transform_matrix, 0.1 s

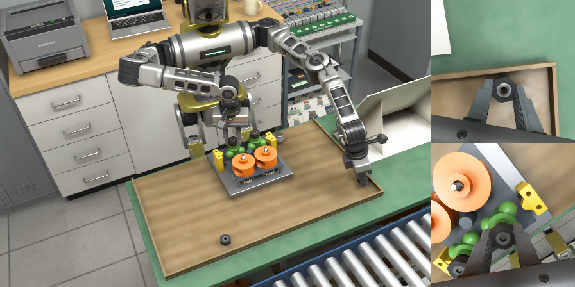R 424 -39 133, 0 0 -100, -36 -93 0, 29. L 634 324 25, 6 24 -97, 97 -22 0, 29. Base. Camera 1457 -288 1065, -74 14 -66, 26 96 -9
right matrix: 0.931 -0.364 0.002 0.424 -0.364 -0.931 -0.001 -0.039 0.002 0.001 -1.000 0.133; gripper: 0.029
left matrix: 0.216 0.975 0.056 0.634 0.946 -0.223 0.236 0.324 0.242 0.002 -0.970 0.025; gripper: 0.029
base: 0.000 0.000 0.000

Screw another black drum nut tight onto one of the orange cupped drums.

right matrix: 0.922 -0.388 0.001 0.423 -0.388 -0.922 -0.002 -0.040 0.002 0.001 -1.000 0.133; gripper: 0.018
left matrix: 0.215 0.975 0.056 0.634 0.946 -0.223 0.235 0.324 0.242 0.002 -0.970 0.025; gripper: 0.018
